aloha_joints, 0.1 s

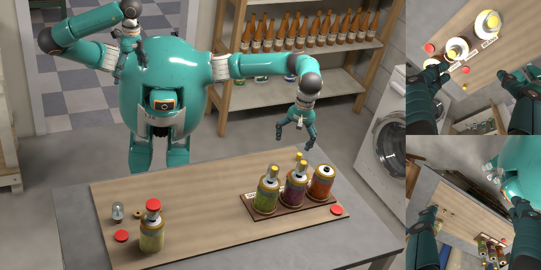R joints 131 60 -53 106 136 -115 -55, 283 -114 396, 0 0 -100, -85 53 0, 126, tips 0 -75 146, 12 74 147, -12 74 147. L joints 123 89 -90 76 -71 106 -96, 470 458 283, 0 0 -100, -33 -94 0, 84, tips 0 51 145, 12 -50 147, -12 -50 146. Torso joints 461. Base. Camera 1677 14 1259, -77 8 -63, 3 99 10
[2.142, 1.560, -1.577, 1.330, -1.242, 1.847, -1.672, 0.67, 0.000, 0.051, 0.145, 0.012, -0.050, 0.147, -0.012, -0.050, 0.146, 2.281, 1.053, -0.918, 1.851, 2.370, -2.009, -0.969, 1.00, 0.000, -0.075, 0.146, 0.012, 0.074, 0.147, -0.012, 0.074, 0.147, 0.461, 0.000, 0.000, 0.000]

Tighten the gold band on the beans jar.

[2.093, 1.473, -1.571, 1.321, -1.232, 1.780, -1.602, 0.67, 0.000, 0.052, 0.145, 0.012, -0.050, 0.146, -0.012, -0.051, 0.146, 2.281, 1.052, -0.918, 1.851, 2.370, -2.008, -0.969, 1.00, 0.000, -0.075, 0.146, 0.012, 0.074, 0.147, -0.012, 0.074, 0.147, 0.461, 0.000, 0.000, 0.000]
